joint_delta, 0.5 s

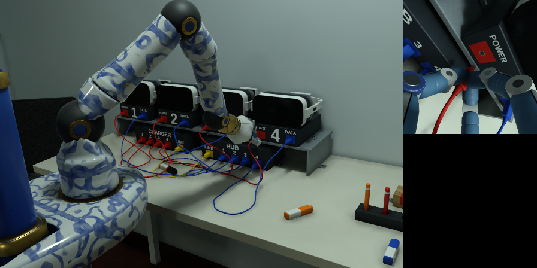R joints 41 44 23 120 -19 -36 49, 636 -140 131, 86 0 -52, 26 -86 43, 3, tips 0 -13 145, 3 2 141, -11 7 145. Torso joints 570. Base. Camera -521 -792 612, 75 57 -33, 58 -81 -6

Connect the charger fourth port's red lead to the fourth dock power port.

R496504500490504505500497t500505497i503501501m505493496 B500500500
